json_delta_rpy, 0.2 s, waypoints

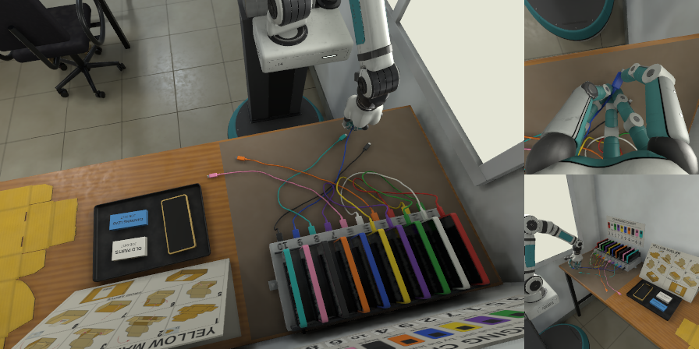R 451 139 874, -15 15 -98, 87 50 -6, 0, tips 0 -9 146, 35 -12 146, 6 1 149, -4 5 150, -11 -4 148. Base. Camera 866 -228 1599, -39 5 -92, 18 98 -2

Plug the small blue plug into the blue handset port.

{"arm": {"position": {"x": -8.1, "y": -8.9, "z": 0.3}, "rotation": {"roll": -0.2, "pitch": 0.1, "yaw": -0.1}, "thumb": {"thumb_x": 0.0, "thumb_y": 6.6, "thumb_z": -3.5}, "index": {"index_x": -4.5, "index_y": 2.5, "index_z": -1.1}, "middle": {"middle_x": -11.0, "middle_y": -8.0, "middle_z": -6.4}, "ring": {"ring_x": 9.1, "ring_y": -11.8, "ring_z": -7.4}, "little": {"little_x": 12.7, "little_y": 5.2, "little_z": -7.7}}, "base": {"forward": 0.0, "left": 0.2, "turn_left": 0.0}}
